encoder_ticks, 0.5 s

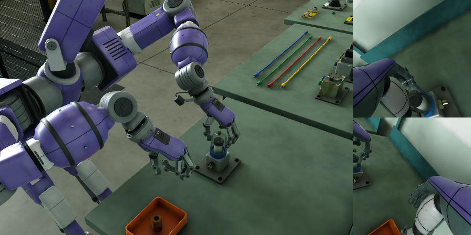R joints 133 45 -84 113 -103 75 -131, 524 -80 192, 0 0 -100, 92 39 0, 46, tips 15 16 125, 24 77 125, 6 78 125, -10 40 66. L joints -18 135 45 119 69 -56 85, 535 179 115, 0 0 -100, -99 -10 0, 48, tips 15 -14 124, 24 -77 125, 7 -77 125, -10 -40 66. Torso joints 373. Base. Camera 865 -574 780, -44 69 -58, 85 53 -3
3562,2557,1092,3338,874,2898,554,46,15,16,125,24,77,125,6,78,125,-10,40,66,1847,3589,2557,3404,2836,1414,3016,48,15,-14,124,24,-77,125,7,-77,125,-10,-40,66,373,0,0,2048

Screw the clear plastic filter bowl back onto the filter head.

3562,2556,1092,3338,874,2897,554,46,15,15,125,24,78,125,6,78,125,-10,40,66,1847,3589,2557,3403,2836,1414,3016,28,17,-43,118,22,-62,123,6,-63,122,-10,-40,63,373,0,0,2048
